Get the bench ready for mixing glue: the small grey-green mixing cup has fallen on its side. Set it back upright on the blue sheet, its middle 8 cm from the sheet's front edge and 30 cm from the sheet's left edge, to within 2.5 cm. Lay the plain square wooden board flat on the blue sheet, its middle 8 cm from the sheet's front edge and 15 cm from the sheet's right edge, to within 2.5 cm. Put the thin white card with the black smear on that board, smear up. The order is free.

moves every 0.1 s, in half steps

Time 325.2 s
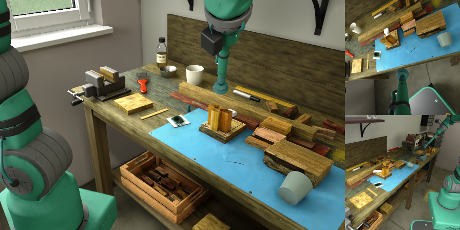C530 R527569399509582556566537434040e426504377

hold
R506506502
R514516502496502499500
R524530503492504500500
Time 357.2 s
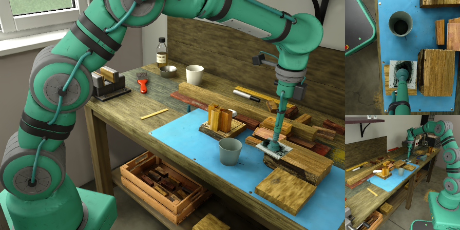C530 R571623421499600501559500581000e484521393

R556554431499492498500
R540576452499494498500
R521576473499496498500
R510564488
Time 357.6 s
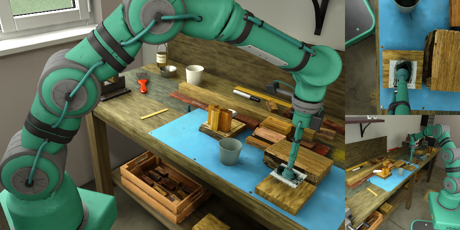C530 R580639409500600500555500583000e493527390

R503548497
R502534501500498500500
R501520502
R501512502
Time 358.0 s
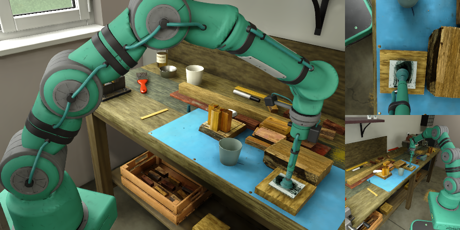C530 R581646409500600500555500584000e495530390

R501506502
R500504500500500500530
R500502500
hold
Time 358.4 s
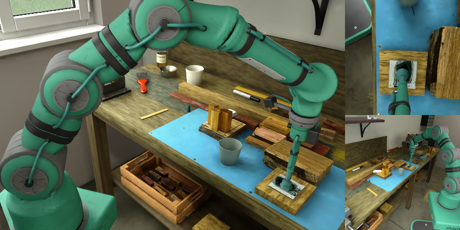C530 R581647409500600500554500584000e495530390

hold
hold
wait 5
R498498499
R496498499
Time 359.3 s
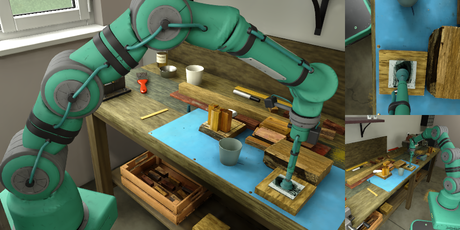C530 R581647409500600500554500584040e495530390

hold
hold
hold
R500486500
R498474499501500498500
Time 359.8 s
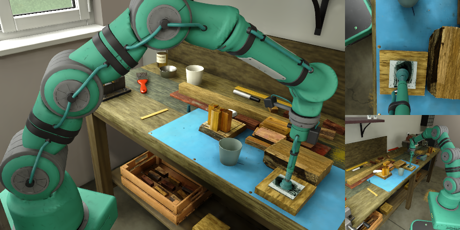C530 R581647409500600500555500584040e495530390

R496464499504500495500
R495460496509500490500
R494458494520500481500
R492458491529500473500
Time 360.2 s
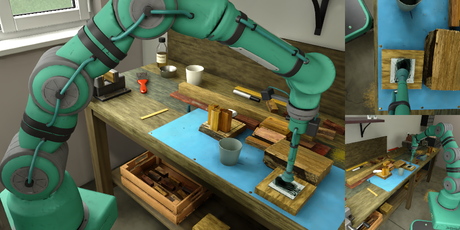C530 R580638408508599508554489583040e487523386

R488464490530500471500
R490470493527500473500
R492472491527500475500
R490474491527500475500
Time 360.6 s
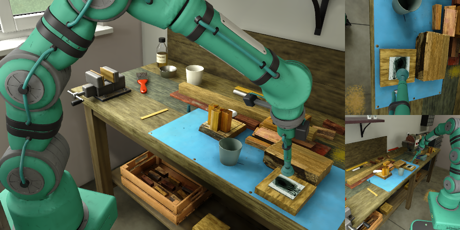C530 R578631406529591529548460578040e472515379

R490476491527500475500
R490476491524500476500
R490478491524500476500
R490478491527500475500
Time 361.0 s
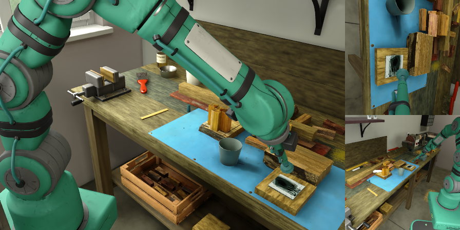C530 R576627404543580543540441570040e462513374

R490476491527500475500
R491474489527500475500
R490478491522500477500
R494482492515500484500
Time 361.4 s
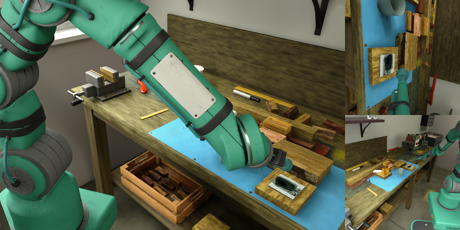C530 R574622401556560556528422556040e456516371

R497488497509500490500
hold
hold
R500500500
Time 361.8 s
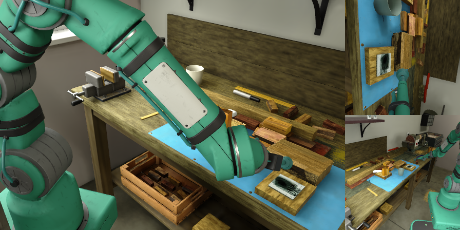C530 R573621401560553559523417552040e456517371

hold
hold
hold
hold
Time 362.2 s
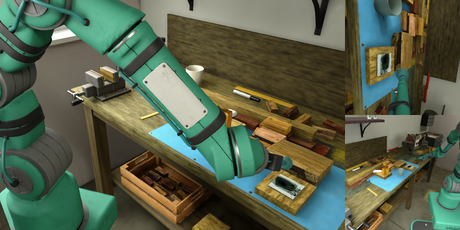C530 R573621401560554559523417552040e456517371

hold
hold
hold
hold
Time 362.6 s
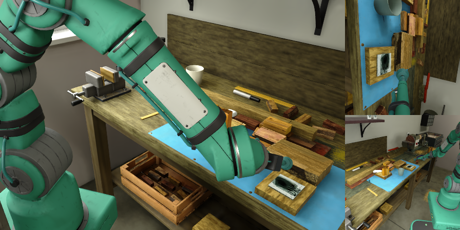C530 R573621401560554559523417552040e456517371

done
